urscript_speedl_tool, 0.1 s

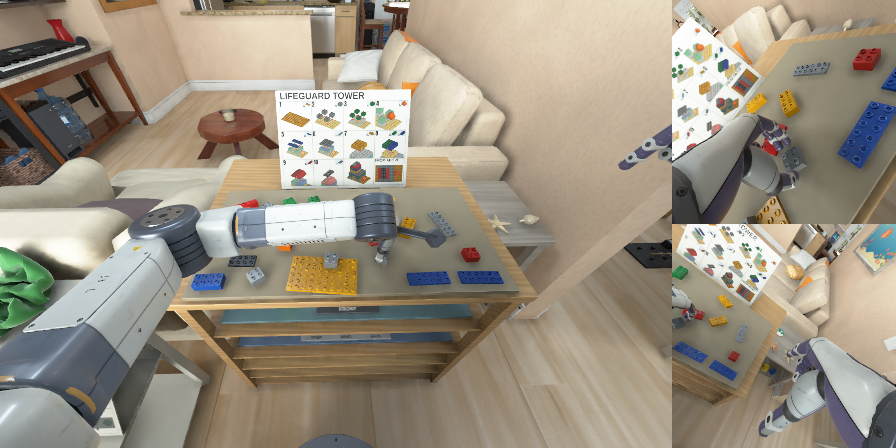R 420 192 260, 0 100 0, 0 0 100, 72, tips 15 -12 123, 15 105 124, 6 44 74, -10 40 66, -21 39 60. L 114 474 385, 0 100 0, -37 0 -93, 38, tips 15 -20 125, 24 -73 125, 6 -73 125, -10 -40 66, -22 -39 60. Base. Head 0 45. Camera 520, 0 71 71, 100 0 0

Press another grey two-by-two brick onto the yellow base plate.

speedl(in_tool([0.000, 0.000, 0.000, 0.00, 0.00, 0.00]), a=5) # right
rq_move(65) # right
set_thumb([0.000, 0.000, 0.000]) # right
set_index([0.000, 0.000, 0.000]) # right
set_middle([0.000, 0.000, 0.000]) # right
set_ring([0.000, 0.000, 0.000]) # right
set_little([0.000, 0.000, 0.000]) # right
speedl(in_tool([0.001, 0.000, 0.025, 0.00, 0.00, 0.00]), a=5) # left
rq_move(174) # left
set_thumb([0.000, -0.014, 0.000]) # left
set_index([0.000, 0.022, 0.000]) # left
set_middle([0.000, 0.022, 0.000]) # left
set_ring([0.000, 0.000, 0.000]) # left
set_little([0.000, 0.000, 0.000]) # left
set_base([0.000, 0.000, 0.00])
set_head([0.00, 0.00])
